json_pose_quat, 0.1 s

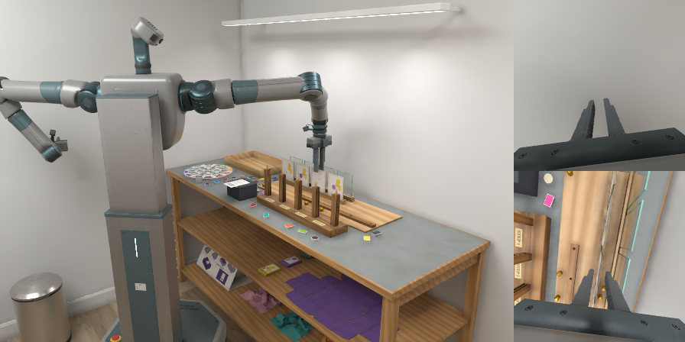R 445 -703 145, 0 0 -100, 72 -70 0, 26. L 361 652 295, 87 50 4, 50 -87 -1, 22. Base. Camera -1623 -722 774, 94 15 -30, 15 -99 -2
{"right": {"position": [0.445, -0.703, 0.145], "rotation": [0.001, 0.922, 0.388, 0.000], "gripper": 0.026}, "left": {"position": [0.361, 0.652, 0.295], "rotation": [0.187, -0.671, -0.175, -0.696], "gripper": 0.022}, "base": [0.000, 0.000, 0.000]}

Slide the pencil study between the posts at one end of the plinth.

{"right": {"position": [0.445, -0.703, 0.144], "gripper": 0.000}, "left": {"position": [0.361, 0.651, 0.295], "rotation": [0.187, -0.671, -0.176, -0.696]}}
